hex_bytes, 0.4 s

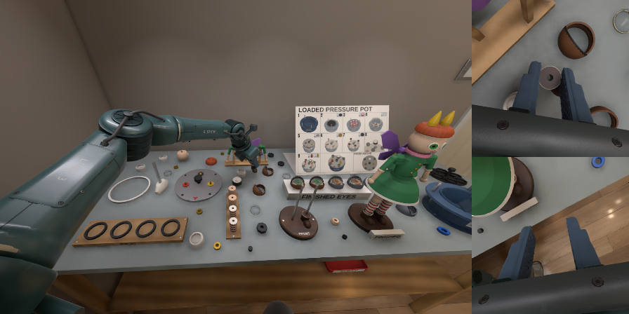R 500 258 211, 7 95 31, 97 0 -23, 36. L 78 387 555, 41 86 30, 59 0 -81, 22. Base. Camera 1199, 0 54 84, 100 0 0

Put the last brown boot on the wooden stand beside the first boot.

800800800800800800ABE7F5BBB55B7D980884CFF6800800800
